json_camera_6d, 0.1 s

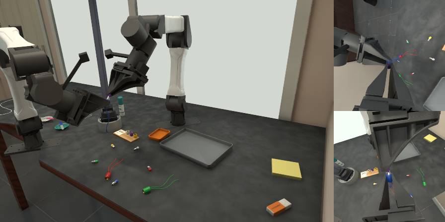R -186 -29 673, 68 35 64, 62 18 -76, 13. L -174 -57 684, -46 88 -10, 55 37 75, 9. Camera 444, -5 -92 -38
{"right": {"position": [-0.186, -0.029, 0.673], "rotation": [0.380, -0.920, 0.092, 0.622, 0.181, -0.762], "gripper": 0.013}, "left": {"position": [-0.174, -0.057, 0.684], "rotation": [-0.702, -0.286, 0.653, 0.548, 0.368, 0.751], "gripper": 0.009}}

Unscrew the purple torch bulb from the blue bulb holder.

{"right": {"position": [-0.185, -0.030, 0.675], "rotation": [0.380, -0.921, 0.092, 0.627, 0.183, -0.757], "gripper": 0.003}, "left": {"position": [-0.172, -0.058, 0.687], "rotation": [-0.821, -0.366, 0.438, 0.345, 0.292, 0.892], "gripper": 0.026}}
